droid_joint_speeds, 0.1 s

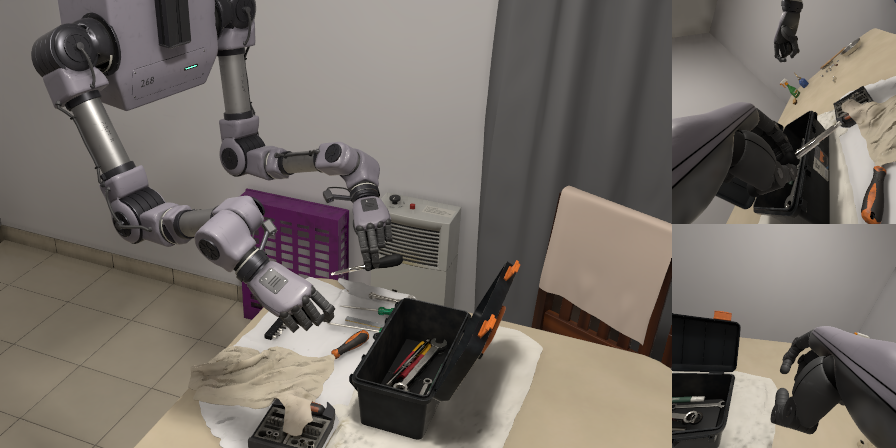R joints 26 0 88 13 -60 15, 673 -216 295, 28 37 -89, 96 -17 23, 10, tips 15 29 108, 22 64 110, 5 44 74, -11 40 66, -27 37 60. L joints 5 -6 104 35 -63 -55, 540 117 210, 37 -19 -91, -60 69 -40, 14, tips 16 -33 124, 22 -63 125, 5 -61 125, -12 -43 56, -28 -40 51. Torso joints 588. Base. Camera 1478 -1155 1168, -55 68 -48, 78 63 0

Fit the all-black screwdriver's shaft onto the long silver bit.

[-0.25, 0.03, 0.18, 0.15, 0.43, -0.69, 0.90, 0.000, 0.000, 0.000, 0.000, 0.000, 0.000, 0.000, 0.000, 0.000, 0.000, 0.000, 0.000, 0.000, 0.000, 0.000, -0.41, -0.08, 0.07, -0.33, -0.06, 0.05, 1.00, 0.000, 0.000, 0.000, 0.000, 0.000, 0.000, 0.000, 0.000, 0.000, 0.000, 0.000, 0.000, 0.000, 0.000, 0.000, 0.000, 0.000, 0.000, 0.00]
